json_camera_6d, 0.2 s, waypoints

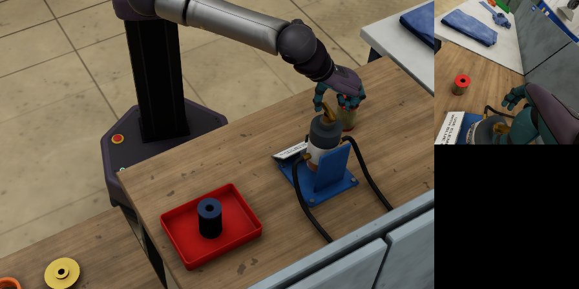R 270 -91 1363, 1 64 77, 99 -12 8, 52, tips 14 5 124, 24 72 125, 6 72 125, -10 40 66, -21 39 60. Camera 1238, -2 -64 -77
{"arm": {"position": [0.270, -0.091, 1.363], "rotation": [-0.150, -0.757, 0.636, 0.989, -0.124, 0.085], "gripper": 0.052, "thumb": [0.014, 0.005, 0.124], "index": [0.024, 0.072, 0.125], "middle": [0.006, 0.072, 0.125], "ring": [-0.010, 0.040, 0.066], "little": [-0.021, 0.039, 0.060]}}

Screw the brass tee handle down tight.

{"arm": {"position": [0.254, -0.079, 1.351], "rotation": [-0.147, -0.757, 0.636, 0.989, -0.123, 0.083], "gripper": 0.029, "thumb": [0.017, 0.031, 0.121], "index": [0.022, 0.063, 0.123], "middle": [0.006, 0.065, 0.122], "ring": [-0.010, 0.040, 0.064], "little": [-0.021, 0.039, 0.058]}}
